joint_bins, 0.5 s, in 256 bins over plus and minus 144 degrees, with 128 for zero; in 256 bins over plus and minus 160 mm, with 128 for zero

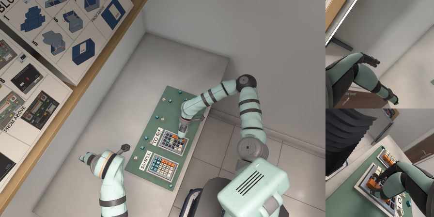R joints 63 91 -81 115 142 -48 -64, 371 -277 898, 1 4 -100, 3 100 4, 11, tips 12 23 104, 13 56 105, 5 37 60. L joints 121 45 -69 71 120 -111 89, 567 71 1302, 0 0 -100, -100 0 0, 81, tips 13 10 103, 18 -89 104, 3 -90 105. Torso joints 261. Base. Camera 262 160 2113, 20 -41 -89, -92 -40 -3

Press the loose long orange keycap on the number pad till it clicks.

128 129 129 127 130 124 128 56 128 127 128 128 128 128 128 128 129 128 128 128 128 128 128 128 255 128 128 128 128 128 128 128 128 128 128 128 128 128
